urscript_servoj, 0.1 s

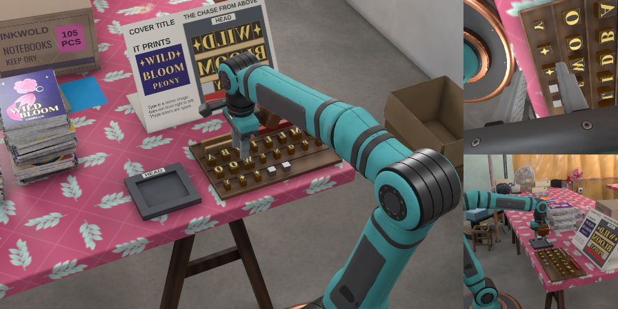R joints -11 -20 122 0 77 100, 441 72 135, 0 0 -100, 100 1 0, 35. Camera -857 647 1378, 69 -29 -66, -40 -92 -1
servoj([-0.1860, -0.3472, 2.1367, 0.0002, 1.3487, 1.7494])
rq_move(174)

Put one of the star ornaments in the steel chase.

servoj([-0.1826, -0.3388, 2.1639, 0.0003, 1.3135, 1.7460])
